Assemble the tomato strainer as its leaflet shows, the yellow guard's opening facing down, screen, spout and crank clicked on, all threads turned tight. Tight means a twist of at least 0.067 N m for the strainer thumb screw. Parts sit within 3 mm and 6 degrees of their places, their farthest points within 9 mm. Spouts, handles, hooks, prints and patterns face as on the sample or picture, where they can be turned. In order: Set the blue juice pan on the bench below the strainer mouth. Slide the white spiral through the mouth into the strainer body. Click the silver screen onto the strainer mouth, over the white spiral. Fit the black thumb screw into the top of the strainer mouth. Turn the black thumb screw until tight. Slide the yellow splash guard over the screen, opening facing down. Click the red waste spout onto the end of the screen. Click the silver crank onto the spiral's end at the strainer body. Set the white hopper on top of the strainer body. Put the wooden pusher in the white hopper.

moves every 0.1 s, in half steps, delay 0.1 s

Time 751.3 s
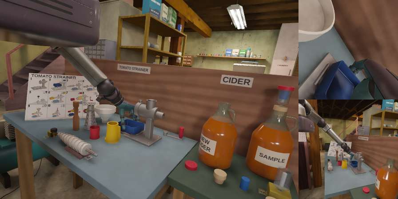C512 R482575446534592479556498583084t513491624i523590626m505591626r490543556l478542551e397466391

R498486494t503519504m501490500
R499476496
R499470496
R499474496
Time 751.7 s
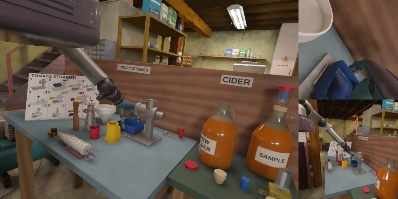C512 R482574446534592479556499583086t515491624i524591626m506592626r490543556l478542551e397464391

hold
hold
hold
hold
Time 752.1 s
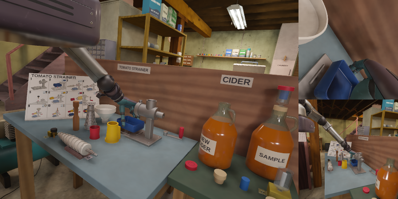C512 R482571446533592479556499583086t515491624i524592626m506592626r490543556l478542551e397460392

R499512498499500498500
R499522498498500497500
R498532497
R499530496
R499522496
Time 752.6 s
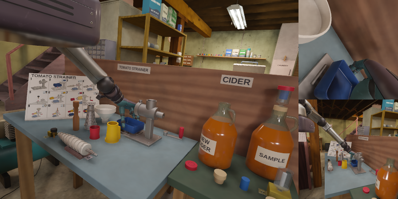C512 R482573446534591478556499583086t515491624i524592626m506592626r490543556l478542551e396464391

hold
hold
hold
R499502496500502500500
